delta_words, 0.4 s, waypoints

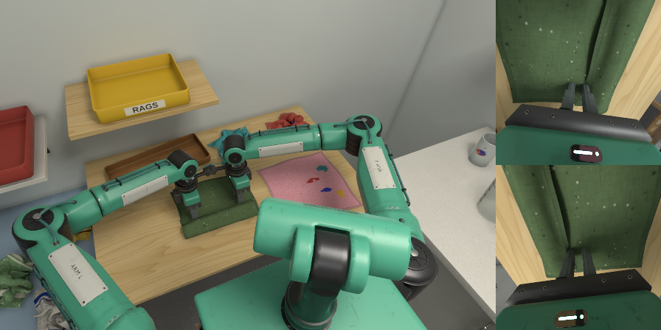R -26 902 664, 4 99 -11, -38 12 92, 15. L -174 902 601, 5 99 -12, 38 -13 -91, 15. Base. Camera 921, 0 74 67, 100 -1 0

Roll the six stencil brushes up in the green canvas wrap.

R left 36 up 13 away 85 tipaway 7 tipleft 2 L left 37 up 12 away 87 tipaway 7 tipleft 3 B500500500
